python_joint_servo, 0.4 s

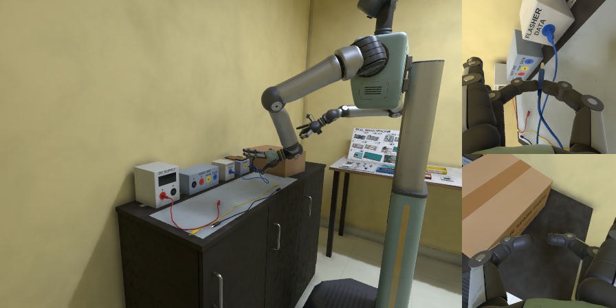R joints -28 53 6 128 -27 -29 134, 493 -303 1062, 75 25 -61, 46 -86 21, 21, tips 0 -20 129, 23 102 129, 0 18 131, -23 103 129. L joints 65 26 -130 99 12 -100 143, 548 208 956, 80 47 -38, -21 -38 -90, 2, tips 0 12 129, 23 -86 142, 0 -7 131, -23 -84 143. Torso joints 924. Base. Camera -95 1273 1270, 58 -79 -20, -81 -59 1
right.servo_j([-0.496, 0.932, 0.113, 2.240, -0.468, -0.511, 2.330])
right.gripper.move(0.021)
right.move_thumb(0.000, -0.020, 0.129)
right.move_index(0.023, 0.102, 0.129)
right.move_middle(0.000, 0.018, 0.131)
right.move_ring(-0.023, 0.103, 0.129)
left.servo_j([1.143, 0.454, -2.267, 1.722, 0.201, -1.738, 2.499])
left.gripper.move(0.002)
left.move_thumb(0.000, 0.012, 0.129)
left.move_index(0.023, -0.086, 0.142)
left.move_middle(0.000, -0.007, 0.131)
left.move_ring(-0.023, -0.084, 0.143)
torso.move(0.924)
base.move(0.000, 0.000, 0.000)

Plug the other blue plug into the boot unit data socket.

right.gripper.move(0.022)
right.move_index(0.023, 0.102, 0.130)
right.move_ring(-0.023, 0.102, 0.129)
left.servo_j([1.225, 0.454, -2.342, 1.822, 0.230, -1.504, 2.550])
left.gripper.move(0.000)
left.move_thumb(0.000, -0.008, 0.114)
left.move_index(0.023, -0.085, 0.142)
left.move_middle(0.000, 0.024, 0.103)
left.move_ring(-0.023, -0.089, 0.139)
